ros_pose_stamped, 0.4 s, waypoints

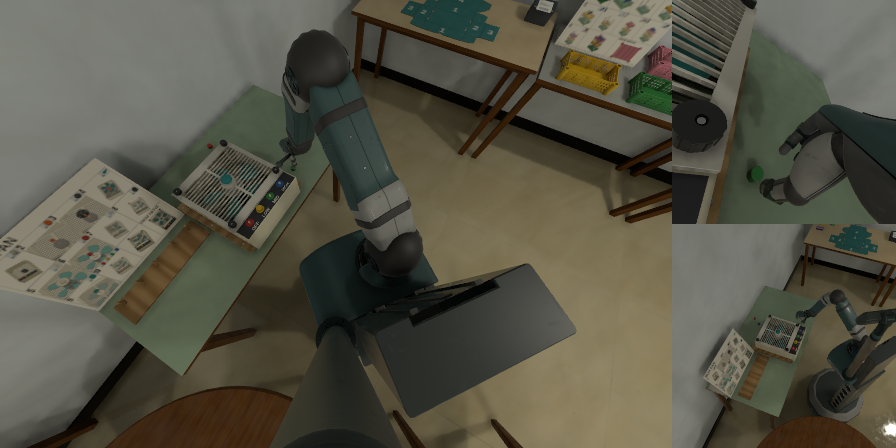R 601 109 807, 0 0 -100, 99 17 0, 23, tips 15 20 124, 15 73 125, 7 44 74. Base. Camera -8 152 1573, 34 -13 -93, -37 -93 0
pose: {position: {x: 0.6009, y: 0.1088, z: 0.8065}, orientation: {x: 0.644, y: 0.765, z: 0.000, w: 0.001}}
gripper: {position: 0.0235}
thumb: {thumb_x: 0.0154, thumb_y: 0.0201, thumb_z: 0.1244}
index: {index_x: 0.0149, index_y: 0.0733, index_z: 0.1252}
middle: {middle_x: 0.0066, middle_y: 0.0438, middle_z: 0.0744}
base: {forward: 0.0000, left: 0.0000, turn_left: 0.000}

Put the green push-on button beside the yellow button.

pose: {position: {x: 0.6028, y: 0.1103, z: 0.7579}, orientation: {x: 0.641, y: 0.768, z: 0.001, w: 0.000}}
gripper: {position: 0.0174}
thumb: {thumb_x: 0.0154, thumb_y: 0.0241, thumb_z: 0.1244}
index: {index_x: 0.0150, index_y: 0.0696, index_z: 0.1253}
middle: {middle_x: 0.0066, middle_y: 0.0438, middle_z: 0.0745}
base: {forward: 0.0012, left: 0.0000, turn_left: 0.000}
